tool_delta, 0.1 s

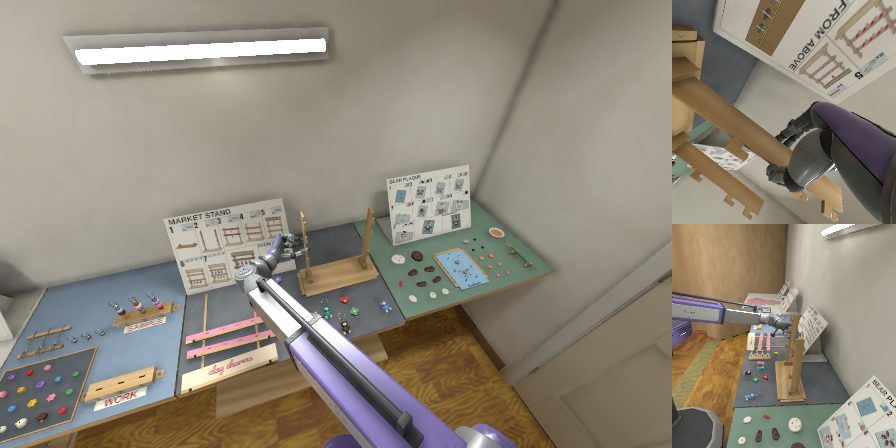R -114 685 644, 94 2 34, -34 10 93, 30, tips 15 19 122, 24 64 123, 7 64 123, -8 28 65, -17 31 56. Base. Camera 877, 0 67 74, 100 0 0

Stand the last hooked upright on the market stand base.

R500500500500500501486t503525494i498487497m499488495r500500498l500500502
